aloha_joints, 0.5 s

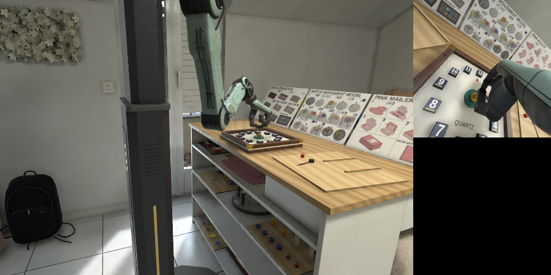R joints -43 12 103 -28 -90 45, 531 303 79, 0 0 -100, 99 -15 0, 6, tips 23 38 128, 25 73 130, 8 54 76, -13 51 67. Torso joints 725. Base. Camera -231 -804 371, 37 90 -25, 93 -38 0
[-0.747, 0.206, 1.801, -0.492, -1.570, 0.786, 0.06, 0.023, 0.038, 0.128, 0.025, 0.073, 0.130, 0.008, 0.054, 0.076, -0.013, 0.051, 0.067, 0.725, 0.000, 0.000, 0.000]

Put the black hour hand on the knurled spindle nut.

[-0.695, 0.135, 1.861, -0.364, -1.393, 0.493, 0.00, 0.023, 0.047, 0.124, 0.026, 0.063, 0.125, 0.008, 0.054, 0.076, -0.013, 0.051, 0.067, 0.725, 0.000, 0.000, 0.000]
